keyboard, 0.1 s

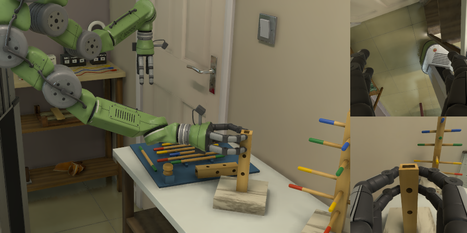R 202 526 1238, 97 -2 -25, -25 -1 -97, 23, tips 19 -19 145, 18 20 146, -18 20 146, -18 -19 145. L -106 524 1856, 0 100 0, 14 0 -99, 126, tips 18 74 147, 18 -74 147, -18 -74 147, -18 74 147. Base. Camera 712, 1 35 94, 100 -3 0

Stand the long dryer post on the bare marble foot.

R> r2 x15
